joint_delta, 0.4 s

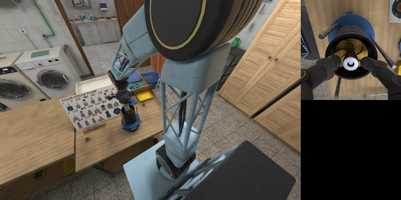R joints -6 4 3 130 0 47 23, 488 70 1052, -1 0 -100, 97 -24 -1, 33, tips 0 -29 176, 30 116 165, 0 27 178, -30 125 157. Torso joints 481. Base. Camera 8 162 1632, 58 -35 -73, -51 -86 0

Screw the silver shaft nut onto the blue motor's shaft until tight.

R517500519500497500117499t500500500i500507494m500499500r500499500 B500500500
